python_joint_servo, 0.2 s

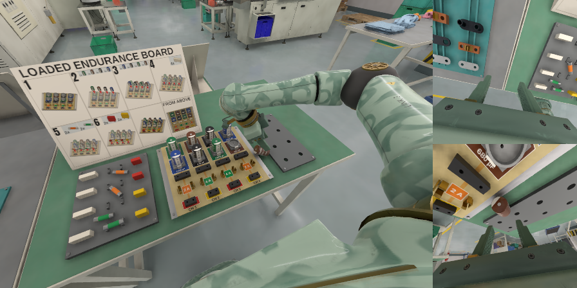R joints 93 46 -103 102 137 -144 51, 422 -336 68, -26 -53 -80, 90 -44 0, 47. L joints 110 80 -99 108 131 -114 66, 415 436 164, 0 0 -100, 1 -100 0, 58. Torso joints 323. Base. Head -23 50. Camera 144 -30 495, 60 -25 -76, -39 -92 0
right.servo_j([1.620, 0.795, -1.799, 1.786, 2.383, -2.518, 0.894])
right.gripper.move(0.047)
left.servo_j([1.926, 1.400, -1.723, 1.890, 2.285, -1.992, 1.155])
left.gripper.move(0.058)
torso.move(0.323)
base.move(0.000, 0.000, 0.000)
head.move(-0.398, 0.865)

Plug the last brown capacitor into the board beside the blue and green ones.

right.servo_j([1.647, 0.778, -1.858, 1.799, 2.339, -2.477, 0.839])
left.servo_j([1.925, 1.399, -1.724, 1.890, 2.284, -1.990, 1.154])
head.move(-0.397, 0.865)
